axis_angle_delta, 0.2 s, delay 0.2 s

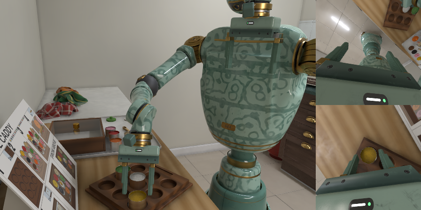R 611 -4 887, 32 29 -90, 68 -73 1, 58. L 358 152 1222, -1 -1 -100, 0 -100 1, 110. Base. Camera 988 446 1296, -68 -68 -27, -71 70 2

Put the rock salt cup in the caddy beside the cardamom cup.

right position: -2.7 -5.9 3.9; rotation: -0.14 0.21 -0.97 14.1
left position: 0.0 0.0 0.0
